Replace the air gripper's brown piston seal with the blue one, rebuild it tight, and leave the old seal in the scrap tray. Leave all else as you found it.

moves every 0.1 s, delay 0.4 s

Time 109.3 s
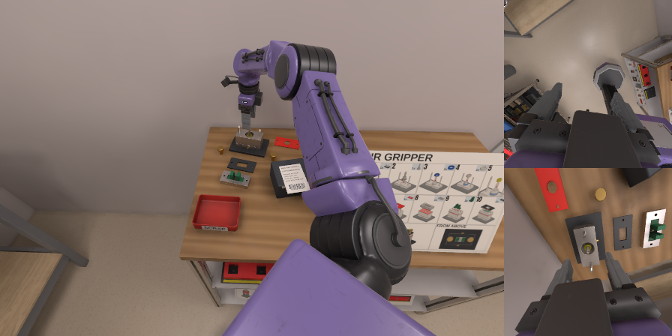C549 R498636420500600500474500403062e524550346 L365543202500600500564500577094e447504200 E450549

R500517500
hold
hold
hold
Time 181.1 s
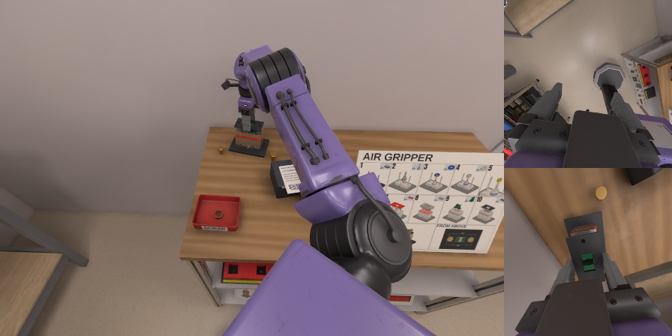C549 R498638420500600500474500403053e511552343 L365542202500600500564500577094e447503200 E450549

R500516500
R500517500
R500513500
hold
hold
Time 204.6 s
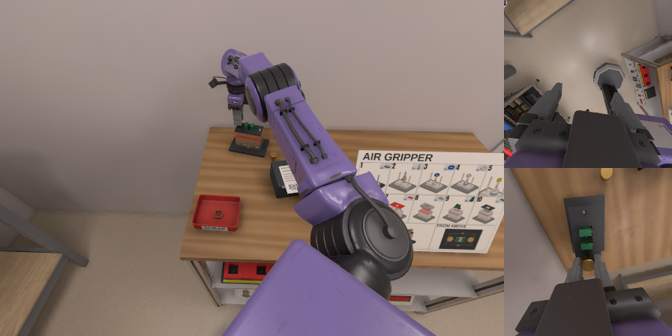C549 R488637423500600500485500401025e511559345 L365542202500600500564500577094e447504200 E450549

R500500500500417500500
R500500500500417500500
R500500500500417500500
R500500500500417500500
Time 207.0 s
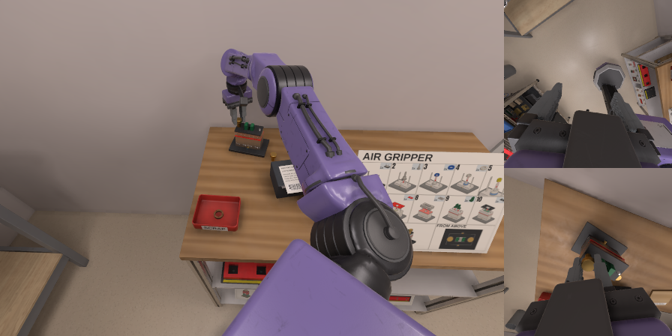C549 R488636423500600500593500536024e516559347 L365542202500600500564500577094e447504200 E450549

R500500499499584500500
R500500499499583500500
R500500500500575500500
R500500500500534500500
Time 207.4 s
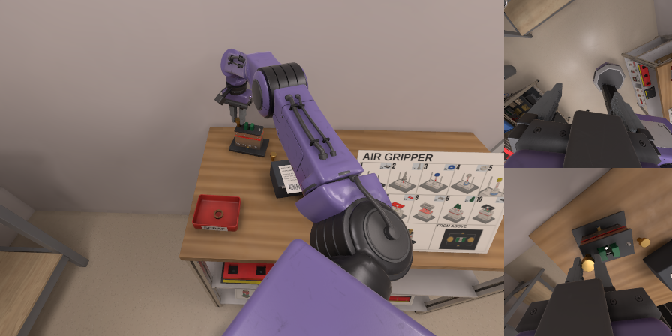C549 R488637422500600500586500449024e514558346 L365542202500600500564500577094e447504200 E450549

R500500500500486500518
R500499500500447500500
R500499500500427500500
R500499500500420500500
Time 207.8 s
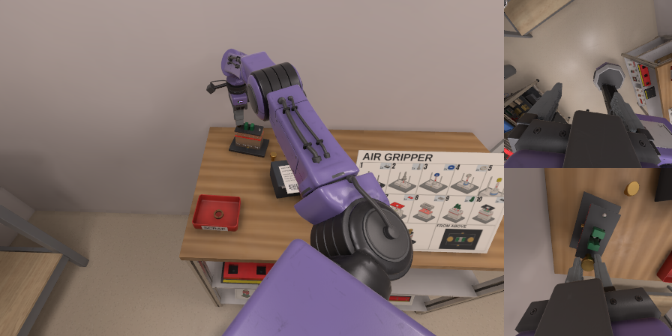C549 R488637423500600500515500401024e511559345 L365542202500600500564500577094e447504200 E450549

R500500500500417500500
R500500500500417500500
R500500500500416500500
R500500499500416500500
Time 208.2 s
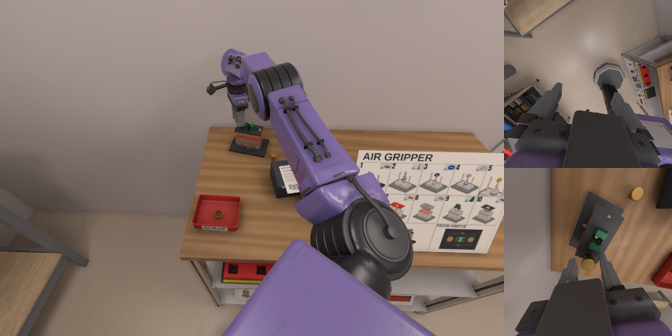C549 R488636423500600500544500410042e512559345 L365543202500600500564500577094e447504200 E450549

R500500499500416500500
R500500499500417500500
R500499500500417500500
R500499500500417500500
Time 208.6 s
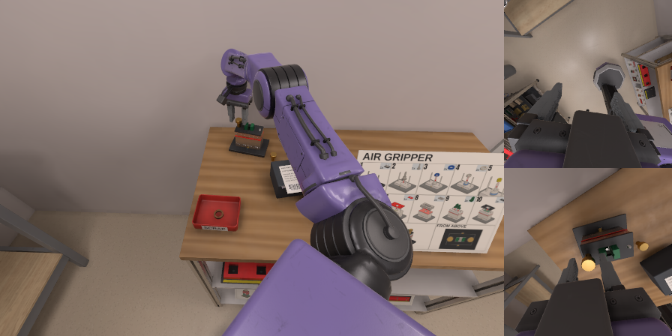C549 R488637423500600500597500477042e515559346 L365542202500600500564500577094e447504200 E450549

R500500500500417500500
R500500500500416500500
R500500500500425500474
R500500500500466500500
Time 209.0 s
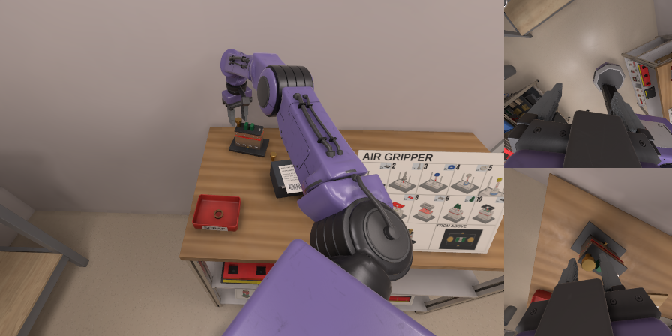C549 R488637422500600500579500562042e517559347 L365542202500600500564500577094e447504200 E450549

R500500500500514500500
R500500500500553500500
R500500500500573500500
R500500500500581500500
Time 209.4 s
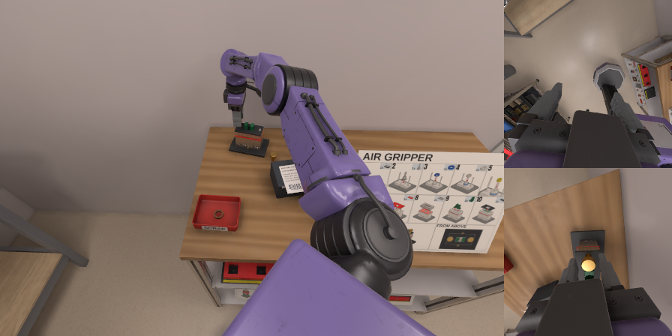C549 R488636422500600500502500600027e519560348 L365542202500600500564500577094e447504200 E450549

R500500500500583500500
R500500500500583500500
R500500500500583500500
R500500500500583499500
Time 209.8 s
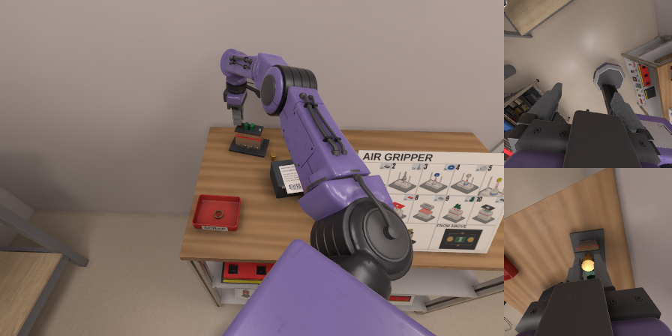C549 R488636423500600499531500595024e518560348 L365543202500600500564500577094e447504200 E450549

R500500500500584499500
R500500500500584499500
R500500500500584499500
R500500500500583499500
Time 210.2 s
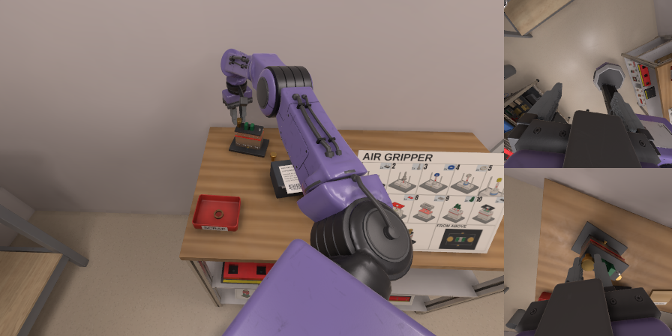C549 R488637423500600500593500536024e516559347 L365542202500600500564500577094e447504200 E450549

R500500500500583499500
R500499500500583499500
R500499500500580499500
R500499500500559500500
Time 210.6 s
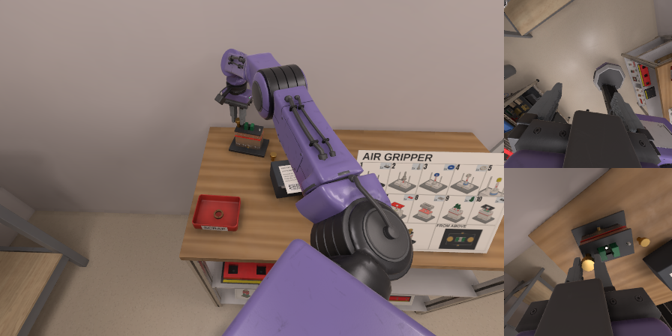C549 R488637423500600500586500449024e514559346 L365542202500600500564500577094e447504200 E450549

R500499500500535500500
hold
hold
hold
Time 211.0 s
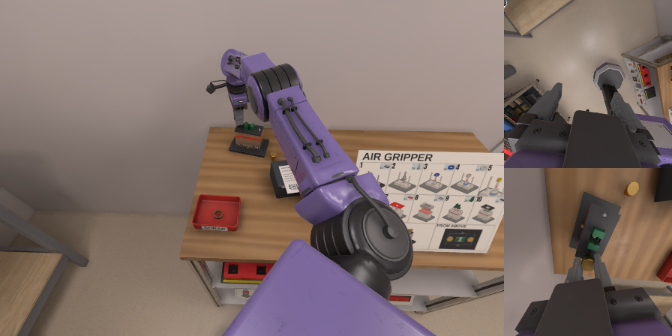C549 R488637423500600500515500401024e511559345 L365542202500600500564500577094e447504200 E450549

hold
R500499500500475500518
R500499500500450500500
R500500499500430500500
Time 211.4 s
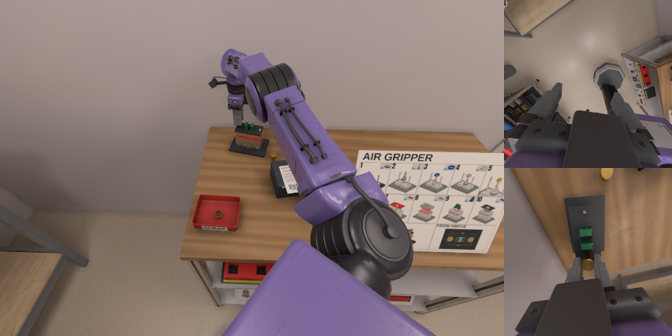C549 R488637423500600500485500401024e511559345 L365542202500600500564500577094e447504200 E450549

R500500499500421500500
R500501499500418500500
R500500500500417500500
R500500500500417500500
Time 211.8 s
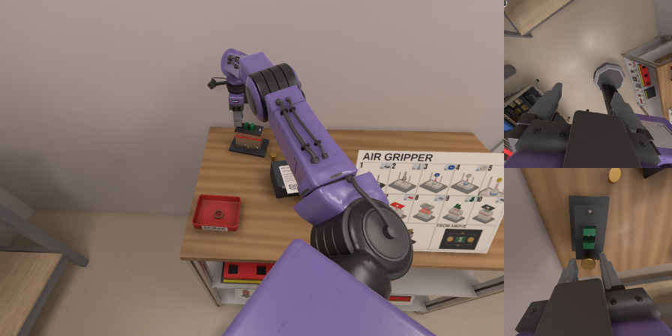C549 R488636423500600500504500400042e511559345 L365543202500600500564500577094e447504200 E450549

R500499500500417500500
R500500500500416500500
R500500500500416500500
R501500500500416500500
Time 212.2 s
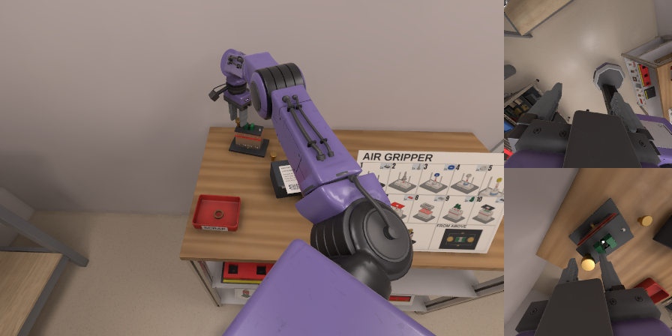C549 R488637422500600500578500437042e513559346 L365542202500600500564500577094e447504200 E450549

R500500500500417500500
R500499500500417500500
R500499500500417500500
R500500500500416500500
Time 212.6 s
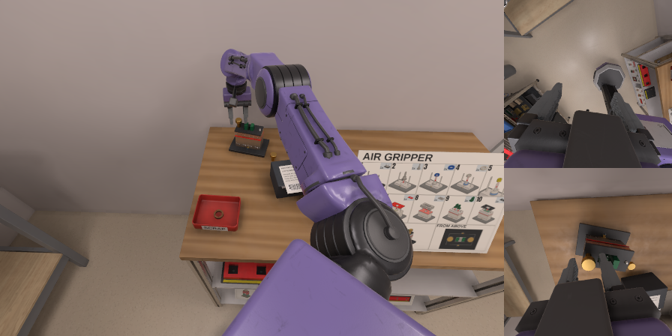C549 R488637422500600500598500522042e516559347 L365543202500600500564500577094e447504200 E450549

R500500500500425500474
R500500500500466500500
R500500500500515500500
R500500500500553500500
